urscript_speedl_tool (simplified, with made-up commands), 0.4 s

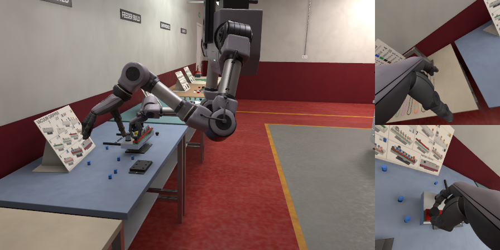R -286 494 1702, 0 100 -2, -79 1 62, 9, tips 15 30 124, 22 64 124, 5 45 63, -12 42 56, -28 40 52. L -266 279 990, 0 100 0, 100 0 10, 96, tips 15 12 123, 26 -105 124, 5 -106 125, -16 -106 122, -40 -102 103. Base. Camera 615, 0 24 97, 100 -1 0

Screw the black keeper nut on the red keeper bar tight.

right: speedl(in_tool([0.003, -0.008, 0.001, -0.01, -0.01, 2.15]), a=5)
right: rq_move(255)
right: set_thumb([0.000, 0.000, 0.000])
right: set_index([0.000, 0.000, 0.000])
right: set_middle([0.000, 0.000, 0.000])
right: set_ring([0.000, 0.000, 0.000])
right: set_little([0.000, 0.000, 0.000])
left: speedl(in_tool([0.000, 0.000, 0.000, 0.00, 0.00, 0.00]), a=5)
left: rq_move(0)
left: set_thumb([0.000, 0.000, 0.000])
left: set_index([0.000, 0.000, 0.000])
left: set_middle([0.000, 0.000, 0.000])
left: set_ring([0.000, 0.000, 0.000])
left: set_little([0.000, 0.000, 0.000])
set_base([0.000, 0.000, 0.000])
